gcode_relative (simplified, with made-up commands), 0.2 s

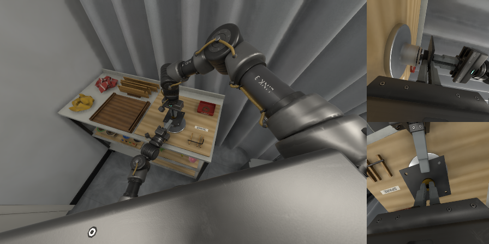R 578 -63 117, 0 0 -100, 59 81 0, 9. L 543 -33 92, 76 -65 0, 0 0 100, 5. Head -13 56. Camera 120 -16 715, 54 -13 -83, -23 -97 0

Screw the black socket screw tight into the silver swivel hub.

T1 G91 G1 X0.6 Y-0.6 Z-1.1 A0.0 B0.0 C0.0 S0.0
T2 G91 G1 X0.6 Y-0.2 Z-3.4 A0.0 B0.0 C0.0 S0.0
